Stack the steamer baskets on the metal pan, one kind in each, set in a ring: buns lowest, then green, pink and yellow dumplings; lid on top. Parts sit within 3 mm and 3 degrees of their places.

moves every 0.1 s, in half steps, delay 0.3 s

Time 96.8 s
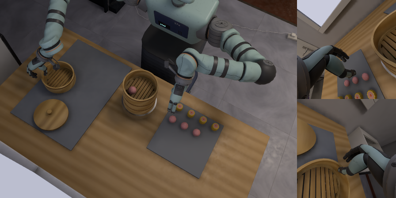C564 R392757400500600500404500473028t513519605i518560605m503560605e425699481 L541735358499600500526500596039t513487604i518435605m503435605e623698381

L578564468500532500500
L568564470500526500500
L556562476500518500500
L538550485500510500500
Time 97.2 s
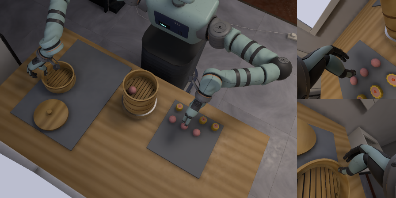C564 R392756400500600500404500473028t513519605i518560605m503560605e425699481 L559749351500600500551500586039t513487604i518435605m503435605e643704392

L519534495
L507516501
L502502501
hold
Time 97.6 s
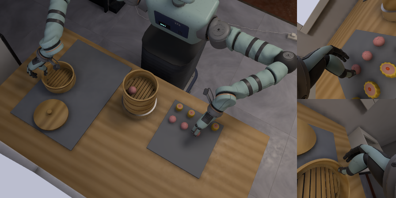C564 R392756400500600500404500473028t513519605i518560605m503560605e425699481 L571763345500600500563500578039t513487604i518435605m503435605e650705399

hold
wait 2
L499496504
L496496505
hold
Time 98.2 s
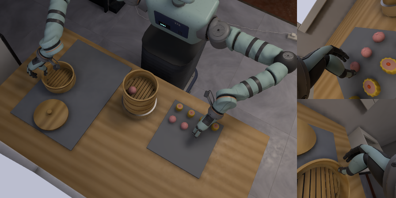C564 R392756400500600500404500473028t513519605i518560605m503560605e425699481 L572765345500600500563500578039t513487604i518435605m503435605e650705399

hold
hold
L502516501t500503500i500497500m500497500
L503536500
L503538500m500497500
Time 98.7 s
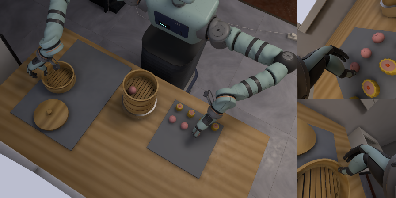C564 R392757400500600500404500473028t513519605i518560605m503560605e425699481 L572765345500600500563500578039t513487604i518435605m503435605e650705399

L502530501
L500514503
hold
hold
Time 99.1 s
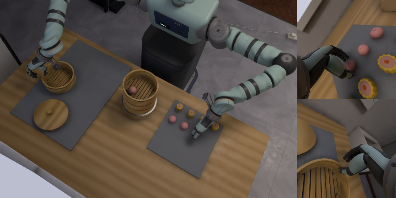C564 R392757400500600500404500473028t513519605i518560605m503560605e425699481 L572771345500600500563500578044t513489604i518432605m503432605e650707397

hold
Lt500494500i500506500m500505500
Lt500488500i500511500m500511500
Lt500488500i500512500m500512500
Lt500498500i500501500m501500500
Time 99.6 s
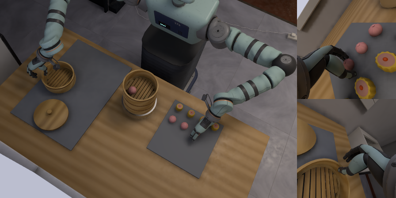C564 R392756400500600500404500473028t513519605i518560605m503560605e425699481 L572774345500600500563500578045t513489604i518432605m503431605e649707397

Lt500495499i500502499m500499500
L502498501t501490498i500505499m500500499
L502484501i500506499
L500460503t501490498i500508498m500504499
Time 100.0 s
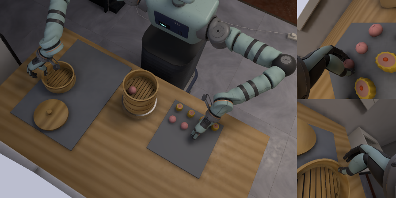C564 R392757400500600500404500473028t513519605i518560605m503560605e425699481 L572774345500600500563500578029t513482605i518440606m503440605e649707397

L492434507500498500500i499509498
L480412515500492500500
L464404525500486500500
L452408533500482500500i500507499
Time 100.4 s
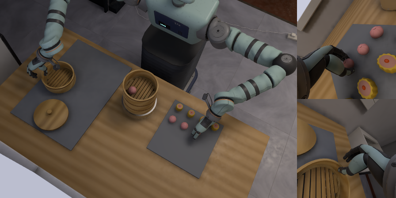C564 R392757400500600500404500473028t513519605i518560605m503560605e425699481 L572770345500600500563500578027t513479604i518440605m503439605e650706398

L443414539500478500500e459492462
L436422544501476498500
L431426547501476498500
L427432549500476500500t501490498i500507498m500503500
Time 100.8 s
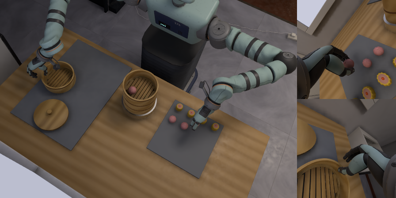C564 R392756400500600500404500473028t513519605i518560605m503560605e425699481 L565751349500600500555500583025t513479604i517442605m503441605e648704396

L423438551500476500500
L420444554500476500500
L419450555500476500500
L418456557500476500500
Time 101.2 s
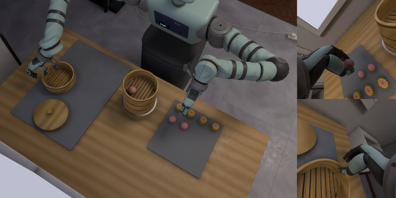C564 R392757400500600500404500473028t513519605i518560605m503560605e425699481 L550735359500600500539500592024t513478604i518442605m503441605e634701386

L417468559500476500500
L414482559499478502500
L424504552499484502500
L447532537500492500500
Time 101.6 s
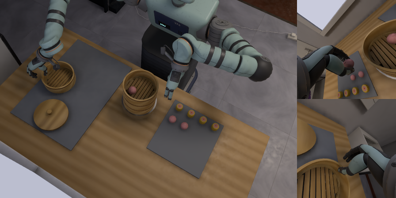C564 R392757400500600500404500473028t513519605i518560605m503560605e425699481 L532725371500600501522499598023t513478604i518442605m503442605e610690380

L472544521
L492542509500500503500
L503528503
L504510501
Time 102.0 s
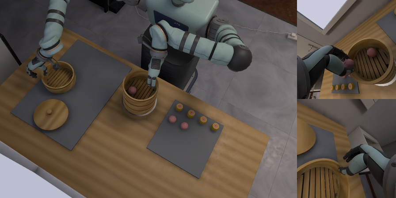C564 R392757400500600500404500473028t513519605i518560605m503560605e425699481 L515726381501600500509500600023t513477604i518442605m503442605e589681383

hold
L502496501
hold
L502508501
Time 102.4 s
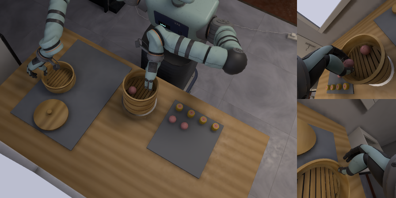C564 R392757400500600500404500473028t513519605i518560605m503560605e425699481 L514733382500600500509500600023t513477604i518442605m503442605e587684382

L503528503500498500500
L503540503
L503536500
L503524503
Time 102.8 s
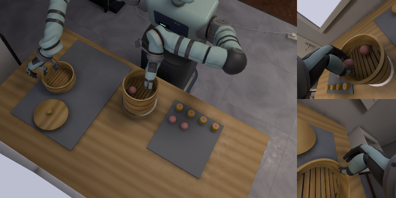C564 R392757400500600500404500473028t513519605i518560605m503560605e425699481 L514734382500600500509500600023t513477604i518442605m503442605e587684382

L503510503
hold
hold
hold
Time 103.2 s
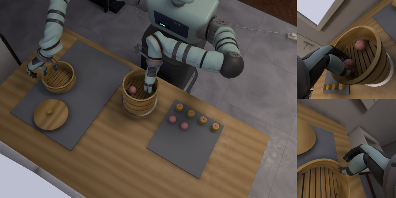C564 R392757400500600500404500473028t513519605i518560605m503560605e425699481 L514742382500600500508500600023t513477604i518442605m503442605e586688380

hold
hold
L504498501
hold
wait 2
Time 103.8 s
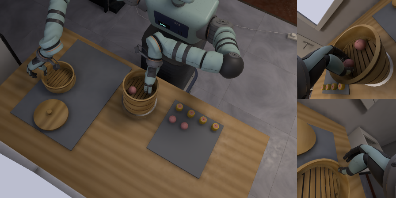C564 R392757400500600500404500473028t513519605i518560605m503560605e425699481 L514742382500600500509500600023t513477604i518443605m503442605e586688380

Lt501496499i500503499m500501499
Lt501500500i500500501m500501500
Lt500501500i500499500m500499500
Lt500501500i500498500m500498500
Lt500502500i500498500m500497500
Lt500503500i500497500m500497500
Lt500508500i500493500m500494500
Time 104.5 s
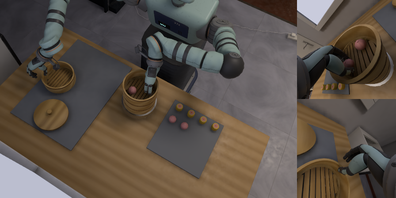C564 R392757400500600500404500473028t513519605i518560605m503560605e425699481 L514742382500600500509500600025t513479604i518441605m503441605e586688380

Lt500506500i500492500
Li499492500
Li499494500
L503484500
L503460500
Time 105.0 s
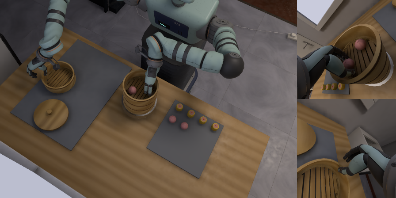C564 R392757400500600500404500473028t513519605i518560605m503560605e425699481 L514742382500600500509500600037t513485604i518435605m503436605e586688380

L504436501i500504500
L508418499498502499500e510472516
L526426487498506499500i500504500e532488505
L550456471500512500500
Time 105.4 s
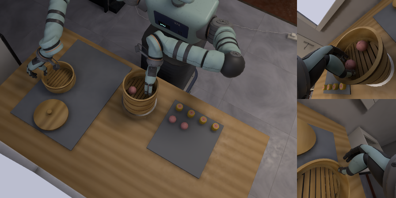C564 R392757400500600500404500473028t513519605i518560605m503560605e425699481 L514739382500600500509500600042t513486604i517429605m503434605e587686381

L571490454500520500500
L582520446500528500500
L582540446500532500500
L580550449500534500500
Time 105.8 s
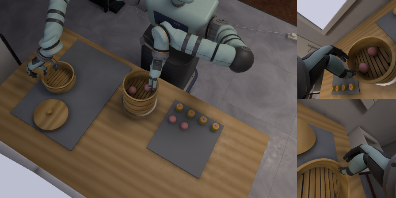C564 R392757400500600500404500473028t513519605i518560605m503560605e425699481 L519725379500600500513500599040t513487604i517434605m503434605e595683382

L577556452500534500500
L573562454500534500500
L568568457500534500500
L564574459500534500500
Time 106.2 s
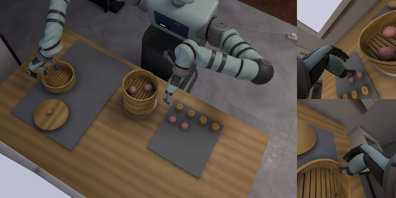C564 R392757400500600500404500473028t513519605i518560605m503560605e425699481 L537733367500600500536500593040t513487604i517434605m503434605e620697380

L555578464500530500500
L544578471498524499500
L529566483500518500500
L516548493
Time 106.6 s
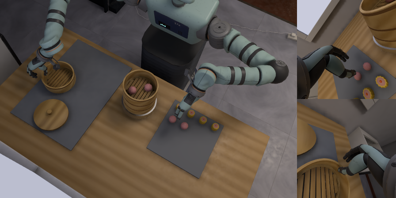C564 R392756400500600500404500473028t513519605i518560605m503560605e425699481 L552748357500600500559500581040t513487604i517434605m503434605e640706389

L507528498500502500500
hold
hold
L500496503
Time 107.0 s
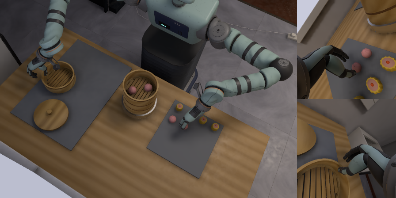C564 R392757400500600500404500473028t513519605i518560605m503560605e425699481 L559763352500600500569500572040t513487604i517434605m503434605e645709392

hold
hold
hold
L497496503
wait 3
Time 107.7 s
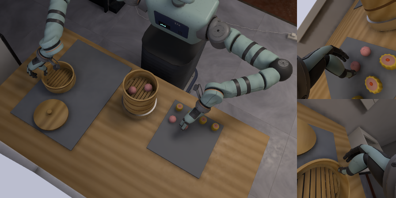C564 R392757400500600500404500473028t513519605i518560605m503560605e425699481 L559765352500600500569499572040t513487604i517434605m503434605e645709392

L500518503499500502500t500503500i501498500m500497500
L499536502
L499538502i500498500
L500532503
